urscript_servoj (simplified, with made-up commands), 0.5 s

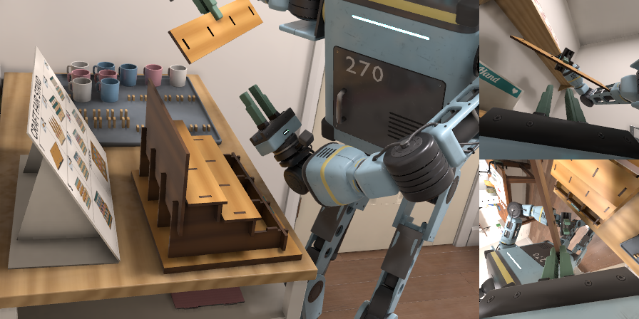R joints 110 82 -67 114 141 -93 30, 332 -300 378, -19 67 -72, 16 -70 -70, 5. L joints 82 -6 -123 89 -94 -81 -16, 303 -203 230, 23 -66 71, -97 -8 24, 24. Torso joints 462. Base. Camera 1331 519 724, -72 -51 -46, -62 77 12
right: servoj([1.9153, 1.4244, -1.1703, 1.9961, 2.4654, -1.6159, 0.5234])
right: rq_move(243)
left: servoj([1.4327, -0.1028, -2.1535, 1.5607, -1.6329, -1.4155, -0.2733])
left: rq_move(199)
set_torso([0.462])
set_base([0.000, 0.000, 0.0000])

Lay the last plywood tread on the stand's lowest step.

right: servoj([1.7491, 1.4247, -1.2330, 2.1107, 2.3722, -1.4459, 0.3547])
right: rq_move(255)
left: servoj([1.4328, -0.1010, -2.1542, 1.5632, -1.6337, -1.4161, -0.2741])
